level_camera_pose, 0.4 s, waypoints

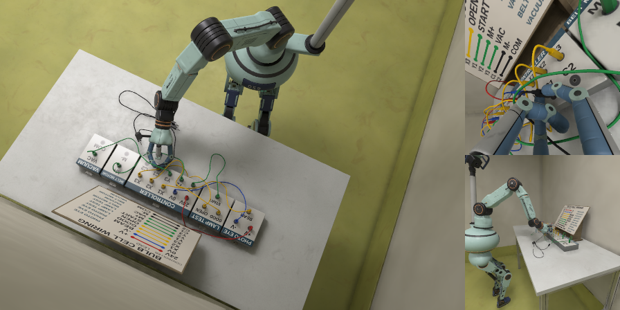R -127 1449 406, -11 51 -85, 7 86 50, 17, tips 0 27 99, 10 1 141, -12 1 142. Base. Camera 1531, 11 95 30, 99 -11 0
R468862352489551415507586550017t500500500i500500500m500500500 B500500500

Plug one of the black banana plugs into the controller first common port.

R469864351489552415504585552002t500500501i487499494m513499493 B500501500
